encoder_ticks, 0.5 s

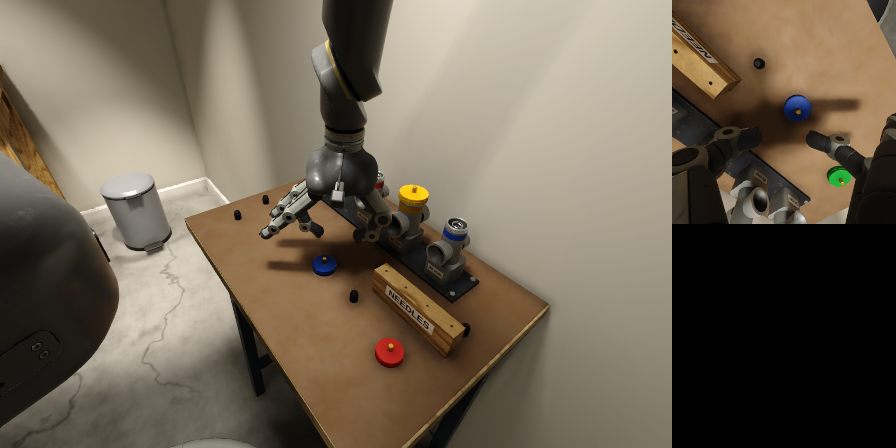R joints 30 47 31 120 -61 32 -85, 506 -20 73, -1 1 -100, -47 88 1, 52, tips 0 -38 161, 30 124 158, 0 37 163, -30 124 157. Torso joints 886. Camera 118 -279 458, 65 45 -61, 58 -81 3
2392,2587,2400,3412,1355,2413,1084,52,0,-38,161,30,124,158,0,37,163,-30,124,157,886

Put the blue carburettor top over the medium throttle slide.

2325,2613,2331,3443,1304,2320,1208,52,0,-38,161,30,126,156,0,37,163,-30,124,157,886
